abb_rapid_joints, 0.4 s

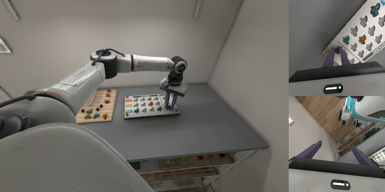R joints -8 136 51 107 -34 102 -130, 293 -231 383, 0 0 -100, 0 100 0, 128. L joints 90 38 -98 73 -87 83 -136, 564 260 35, 0 0 -100, -16 99 0, 23. Torso joints 325. Base. Head 43 39. Camera 133 58 486, 57 53 -63, 68 -73 0
T_ROB_R: MoveAbsJ [-8.2,136.2,51.4,107.0,-33.5,102.5,-130.5], vmax, fine, tool0;
T_ROB_R: g_MoveTo 128.0;
T_ROB_L: MoveAbsJ [90.4,37.5,-97.6,72.5,-87.5,83.1,-135.7], vmax, fine, tool0;
T_ROB_L: g_MoveTo 23.0;
Set_torso [325.4];
Set_base [0.0,0.0,0.0];
Set_head [43.0,39.0];

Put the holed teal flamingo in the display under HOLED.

T_ROB_R: MoveAbsJ [-8.3,136.1,51.3,107.4,-33.7,102.2,-130.4], vmax, fine, tool0;
T_ROB_L: MoveAbsJ [90.1,37.5,-98.0,72.5,-87.6,82.5,-136.1], vmax, fine, tool0;
T_ROB_L: g_MoveTo 38.0;
Set_torso [327.6];
Set_base [-0.1,0.0,0.0];
